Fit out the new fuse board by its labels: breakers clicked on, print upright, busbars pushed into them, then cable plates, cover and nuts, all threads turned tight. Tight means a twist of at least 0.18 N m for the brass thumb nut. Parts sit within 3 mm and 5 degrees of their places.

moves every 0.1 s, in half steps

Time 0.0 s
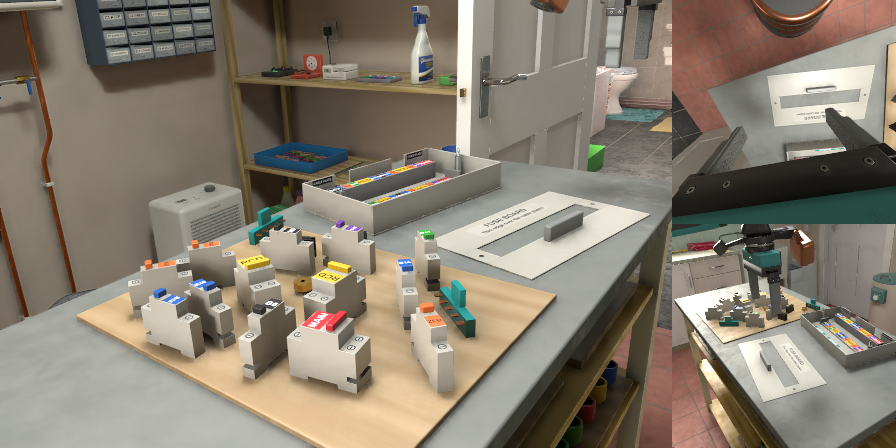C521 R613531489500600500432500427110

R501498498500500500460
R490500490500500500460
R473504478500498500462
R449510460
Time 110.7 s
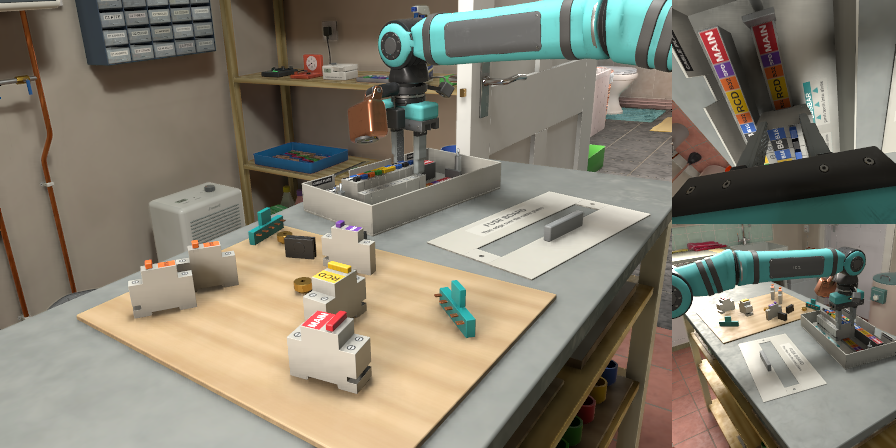C521 R533580529499600501564501423043

R500544500
R500524500
R501498498
R501494498
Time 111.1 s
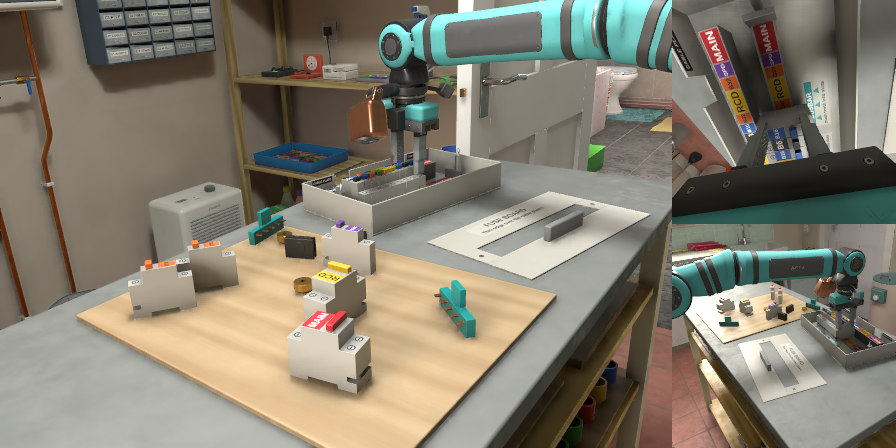C521 R533581529499600501564501423043

R501492498
hold
hold
R501492498498500499519
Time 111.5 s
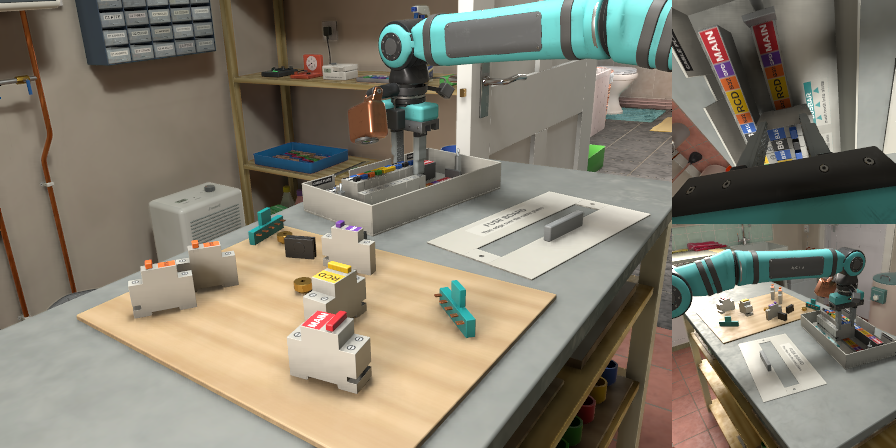C521 R533581529499600501564501423043

hold
R501494498
hold
R501494498
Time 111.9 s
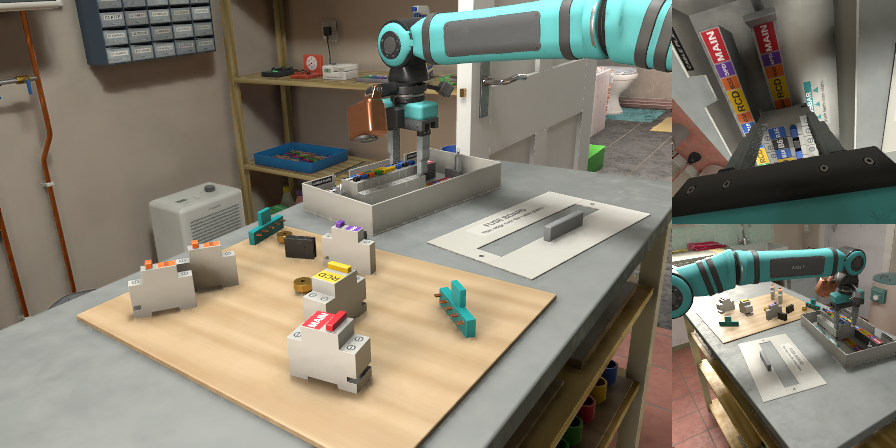C521 R532580529500600500564500423062

R501476498
R498456495500502500500
R481442473500514500500
R457442446500526500500
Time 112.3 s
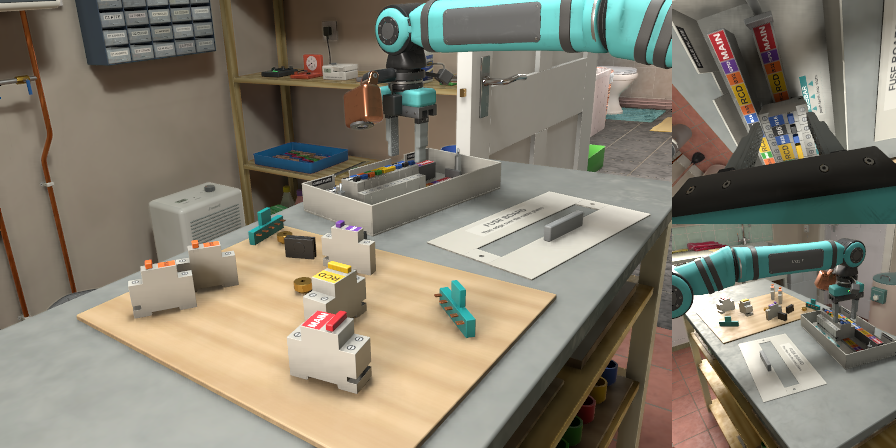C521 R532574528500600500562500421062

R437456421500538500500
R426472408500546500500
R422486403500550500500
R420492402500550500500
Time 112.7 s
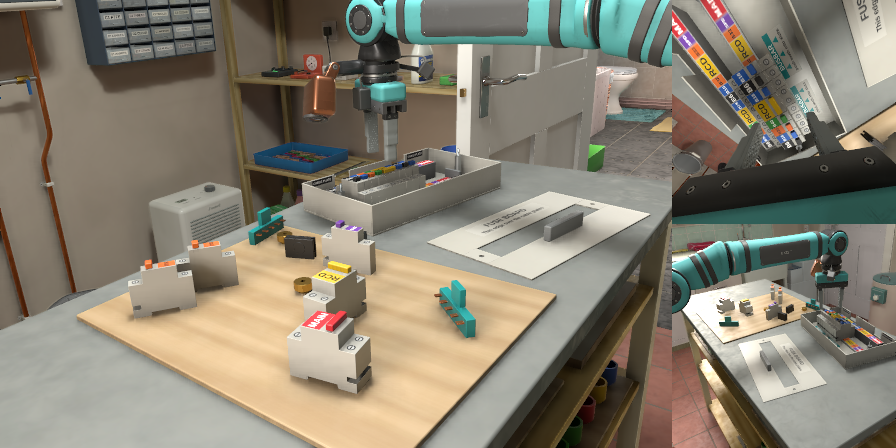C521 R517568511500600500534500406062

R420496402500550500500
R422496403499550502500
R422498403499550502500
R422496403499548502500
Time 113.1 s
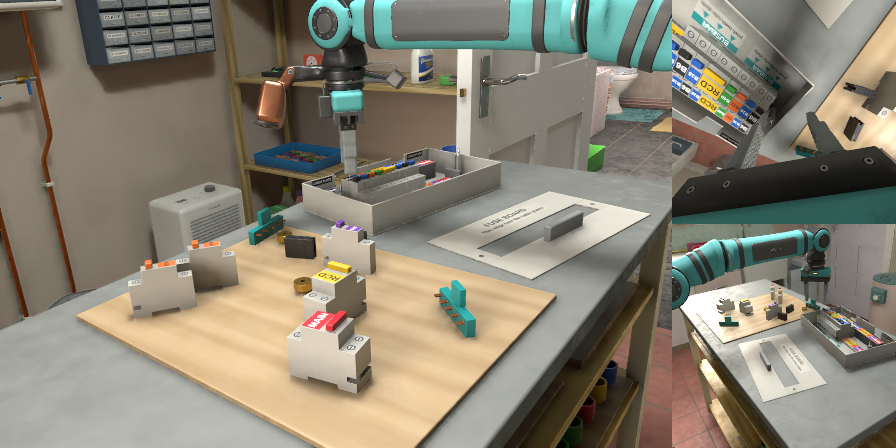C521 R502568493500600500503500400062

R420498402500548500500
R420498402500550500500
R422498403500550500500
R423496404501550503500
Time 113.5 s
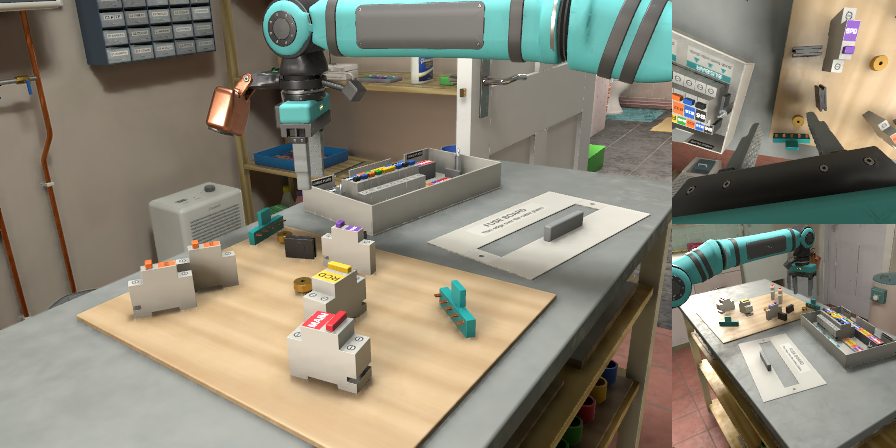C521 R487568475501600500471500404062

R423496404501550503500
R422496403499550502500
R421498405500550500500
R421498405500550500500
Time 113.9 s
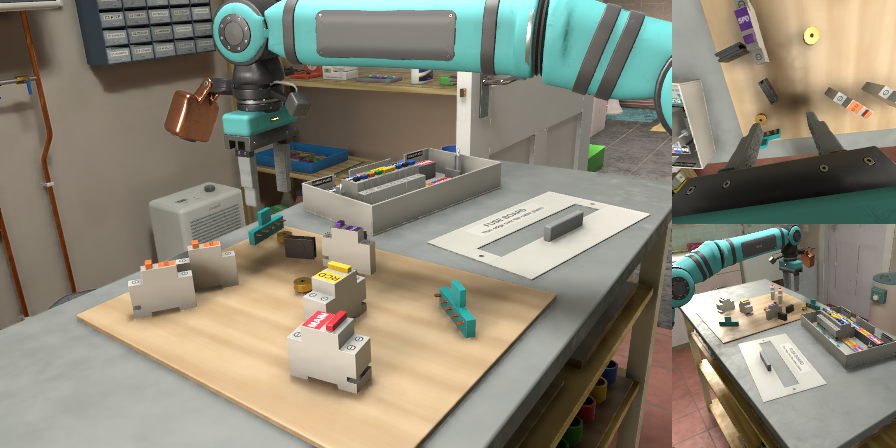C521 R472568458500600500442501418062

R423496404499550502500
R423496404499550502500
R423496404499550502500
R422498403500550500500
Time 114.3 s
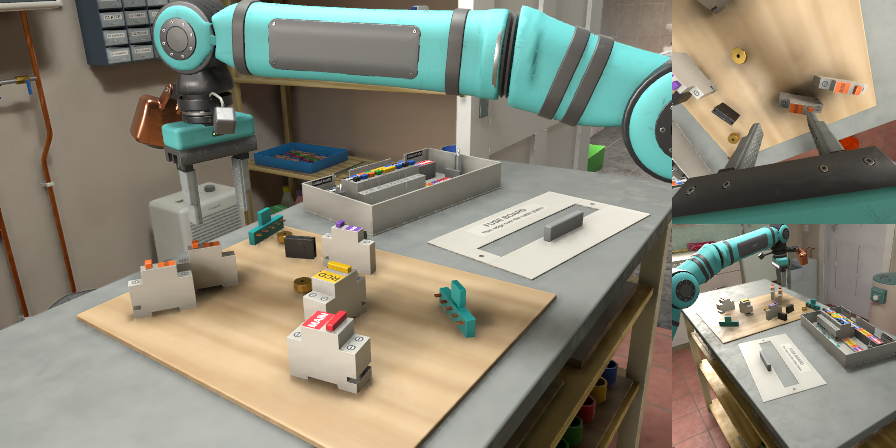C521 R457568440500600500419500441062

R422500403498548499500
R424502407497548501500
R439508422499540502500
R456510443499530502500
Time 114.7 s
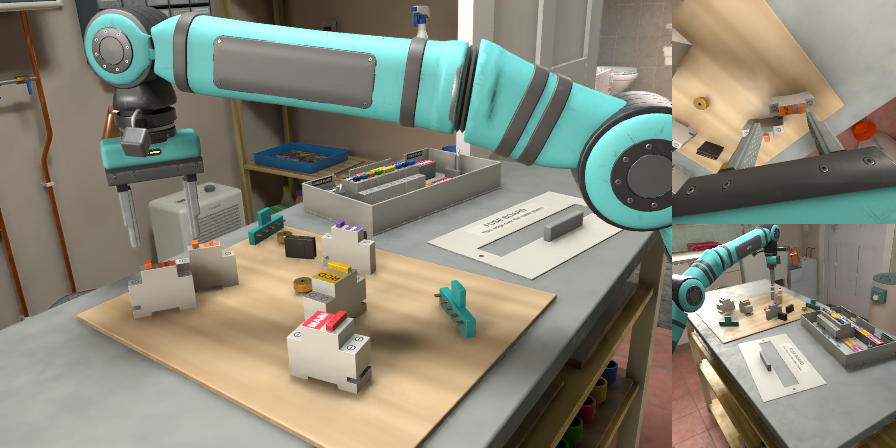C521 R443569424500600500406500466062

R478512469500516500500
R491512488
R501508498
hold
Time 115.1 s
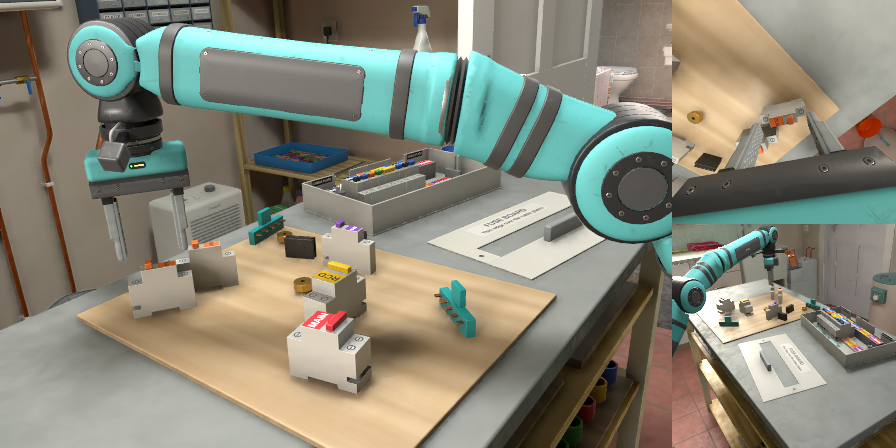C521 R441572421500600500404500470062

R504498500
hold
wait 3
R505496503
hold
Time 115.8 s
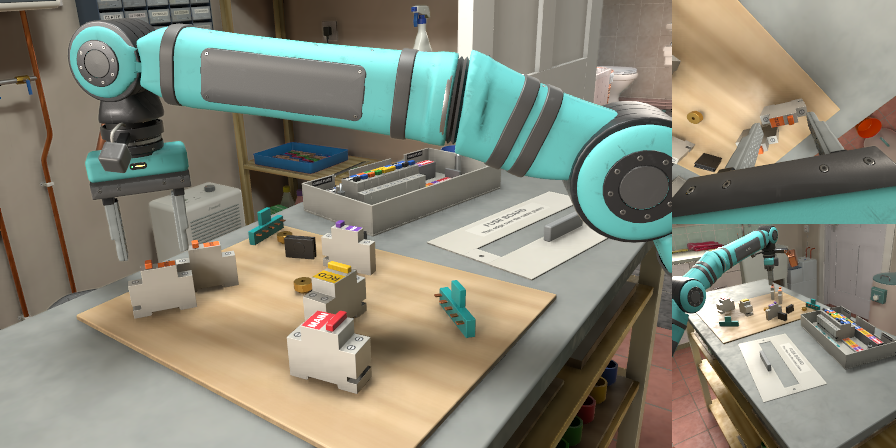C521 R441572422500600500405500470062

hold
hold
hold
R503518499
R504538500
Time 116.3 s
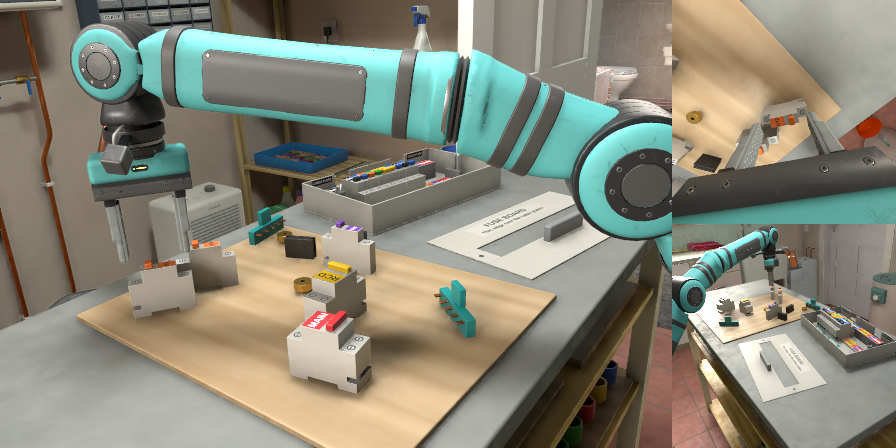C521 R442574422500600500405500470062

R504546500
R504536500
R503518499
hold
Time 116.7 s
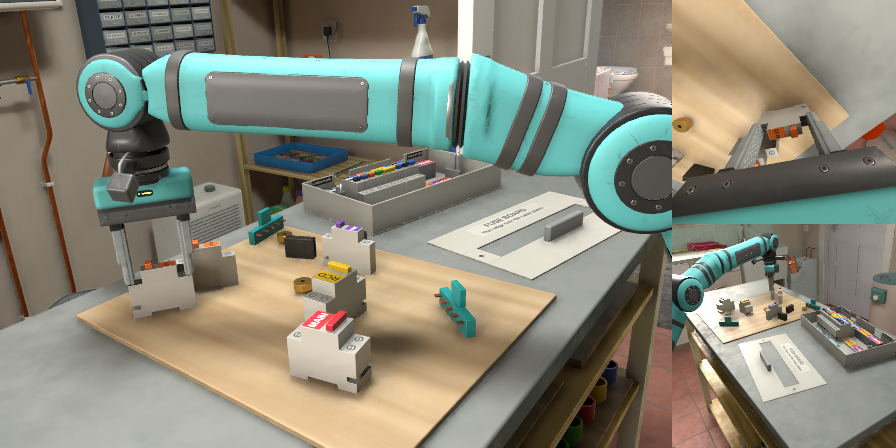C521 R442580422500600500405500470062

hold
hold
R503498502500500500460
R503498502500500500460
R503498499500500500460
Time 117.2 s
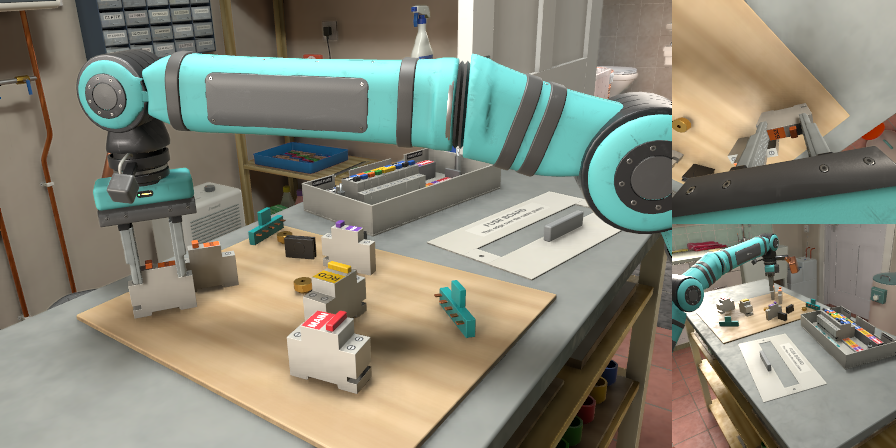C521 R442580422500600500405500470043

R503496499500500500490
R503484499500500500490
R503464499500500500490
R503432502
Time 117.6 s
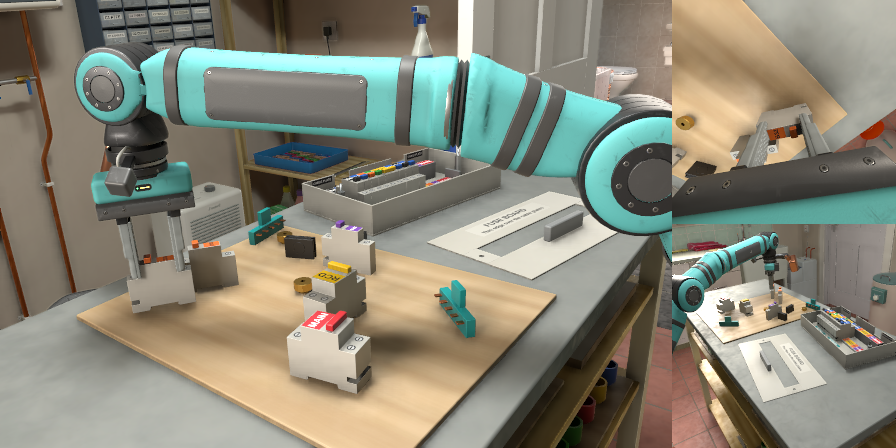C521 R442577422500600500405500470043

R505404503
R519394520499490502500
R543408545500476500500
R567432572500464500500
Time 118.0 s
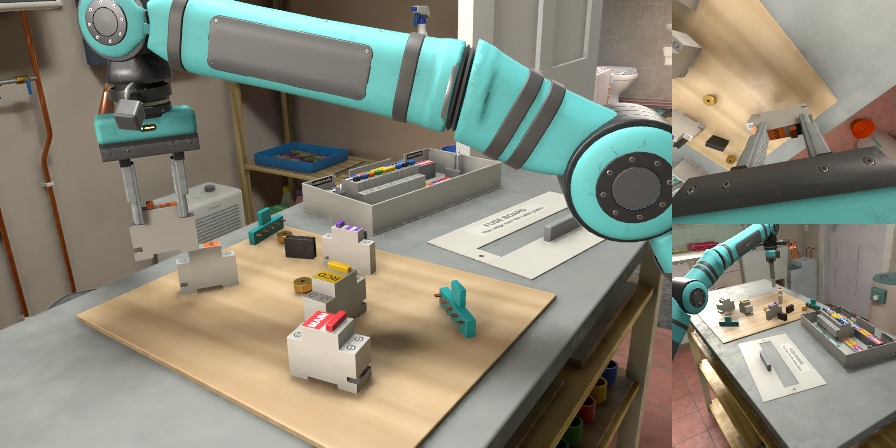C521 R446560427500600500408500462043

R581456589500456500500
R584474596500452500500
R586488597500452500500
R586494597500452500500
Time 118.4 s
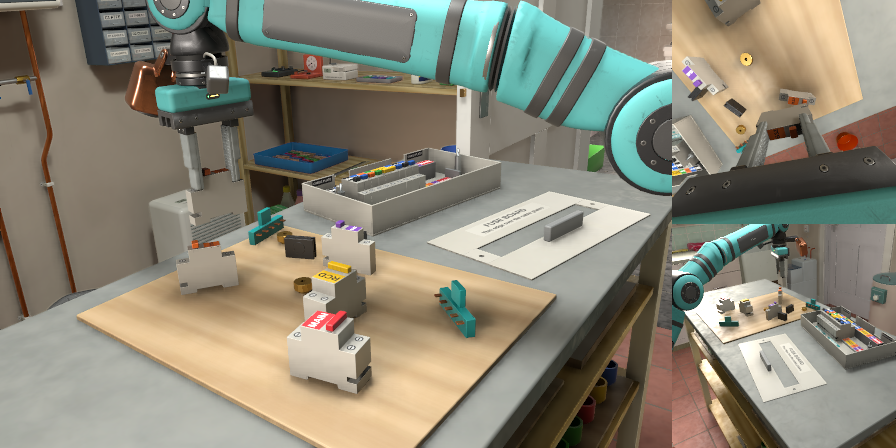C521 R459556442500600499421500439043

R587496598502452501500
R586496599502450501500
R586496599502450501500
R587496598500450500500
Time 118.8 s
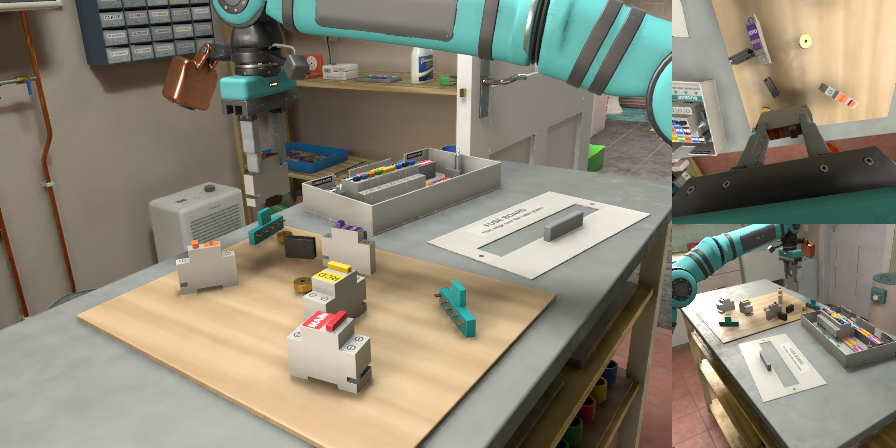C521 R476556462500600500447500415043

R587496598500450500500
R587496598500450500500
R587496598500452500500
R586496599500452500500
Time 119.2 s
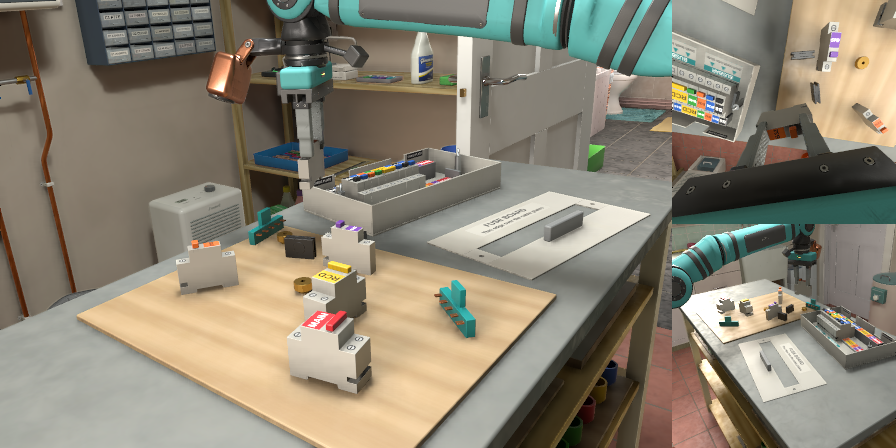C521 R492556480500600499476499403043

R585496598500450500500
R586496597502450501500
R587496598502450501500
R587498598500452500500
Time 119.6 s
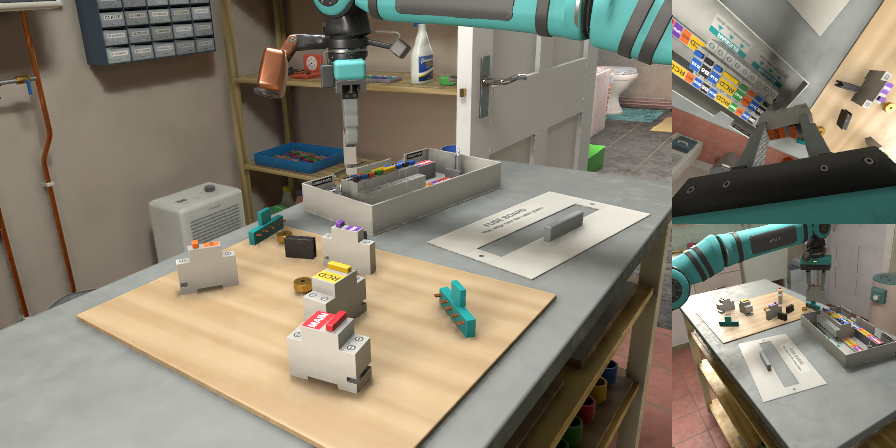C521 R507556498499600500508500400043

R586496599501450498500
R586498597501450498500
R586498597501450498500
R586498597500452500500
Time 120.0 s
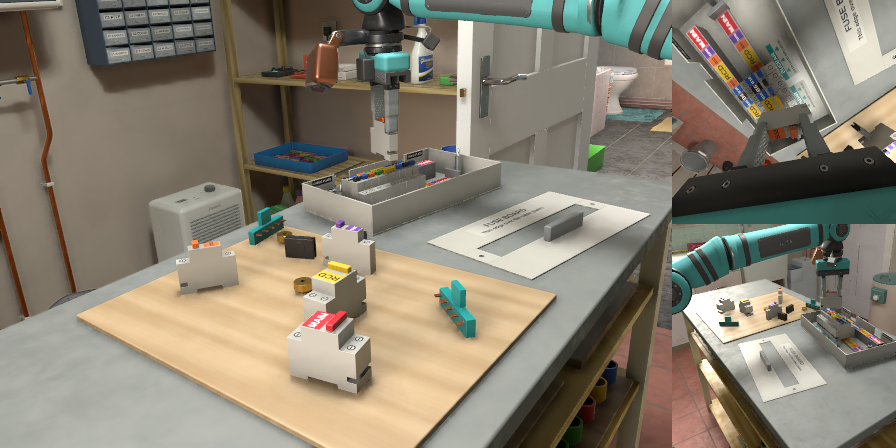C521 R523556516500600500539500408043

R586502597500452500500
R575508586500456500500
R561518567501466498500
R538522542501478498500
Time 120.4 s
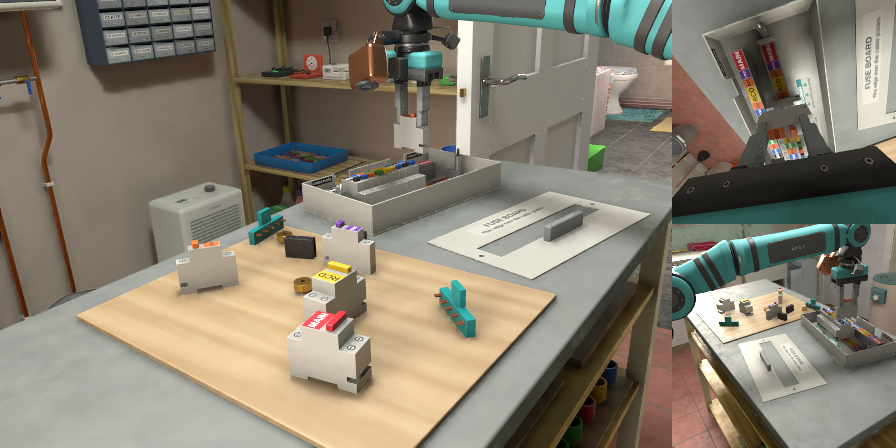C521 R536559531500600499561500421043

R518520517
R505510503
R501504498
hold
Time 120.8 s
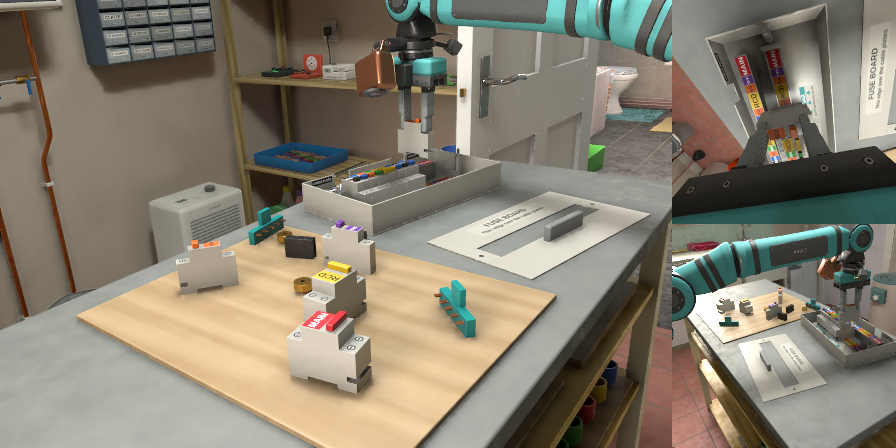C521 R537561533500600500563500423043

hold
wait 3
R498496495
hold
R498496495
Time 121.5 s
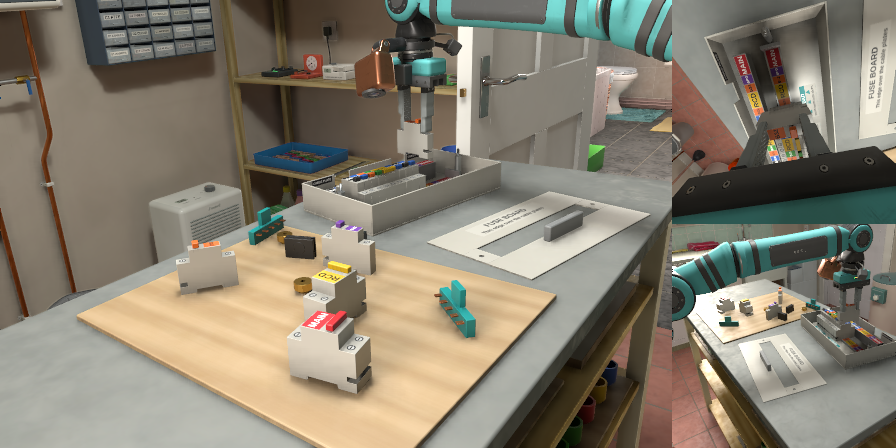C521 R537561532500600500563500423043

hold
hold
R499518497
R499540497
R499560497
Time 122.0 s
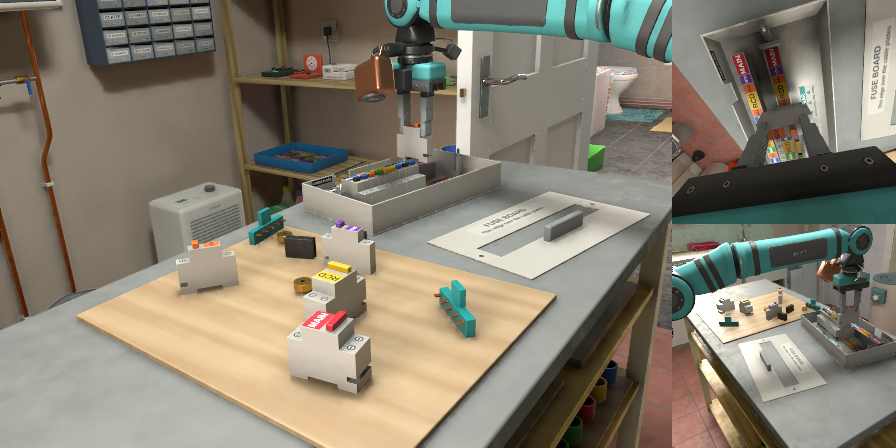C521 R536565532500600500563499423043

R499562497
R498558496
R498548495
R498538495
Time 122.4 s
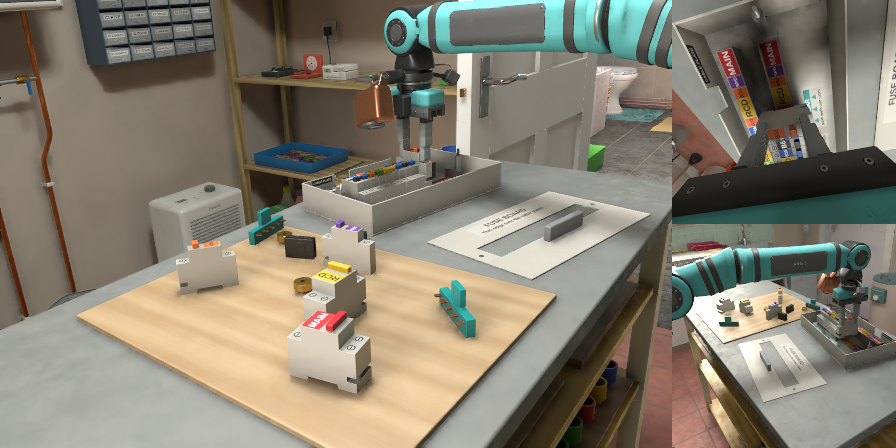C521 R536576532500600500563499423043

R500530496
R499532497
R501536498
R501540498
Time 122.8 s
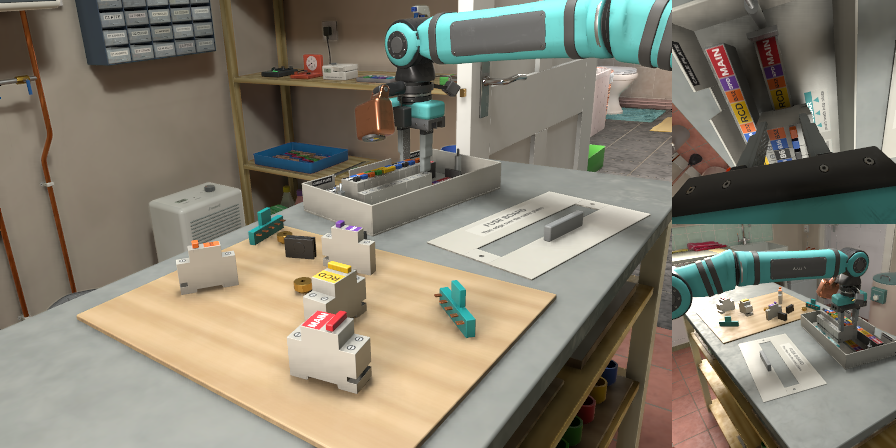C521 R536580532500600501563501423043

R500544500
R498522499497500498500
R498498499
R501492498
